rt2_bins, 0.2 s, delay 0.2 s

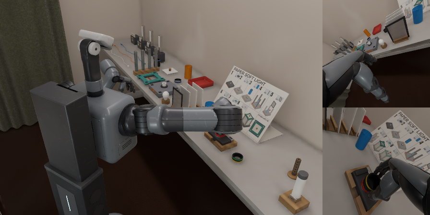R 559 -350 80, 0 -1 -100, 100 5 0, 54, tips 15 11 124, 27 83 125, 6 82 124, -14 42 57. L 457 206 170, 0 0 -100, -100 0 0, 96, tips 17 13 122, 29 -106 123, 6 -107 125, -18 -107 121. Base. Camera -591 -727 902, 72 47 -51, 55 -84 0

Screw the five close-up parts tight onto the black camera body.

0 128 128 128 128 128 172 108 128 128 128 128 128 128 128 128 128 128 127 131 128 128 128 128 128 128 0 128 128 128 128 128 128 128 128 128 128 128 128 128 128 128
